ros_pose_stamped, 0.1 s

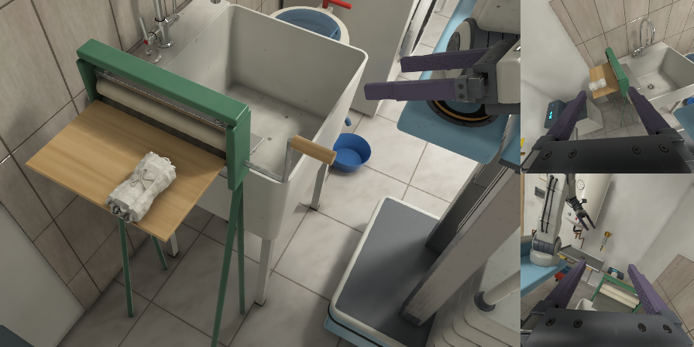R 596 -65 871, -16 98 -7, 93 17 32, 80. L 374 460 834, 85 -6 -52, -19 -96 -21, 80. Camera 326 887 1185, 26 -53 -81, -87 -49 3
right_pose: {position: {x: 0.5957, y: -0.0647, z: 0.8711}, orientation: {x: -0.377, y: -0.627, z: -0.521, w: 0.440}}
right_gripper: {position: 0.0800}
left_pose: {position: {x: 0.3737, y: 0.4603, z: 0.8335}, orientation: {x: -0.861, y: 0.135, z: -0.489, w: 0.044}}
left_gripper: {position: 0.0800}

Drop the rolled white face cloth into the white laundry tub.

right_pose: {position: {x: 0.5959, y: -0.0647, z: 0.8415}, orientation: {x: -0.377, y: -0.627, z: -0.521, w: 0.440}}
left_pose: {position: {x: 0.3740, y: 0.4604, z: 0.8040}, orientation: {x: -0.861, y: 0.134, z: -0.489, w: 0.044}}
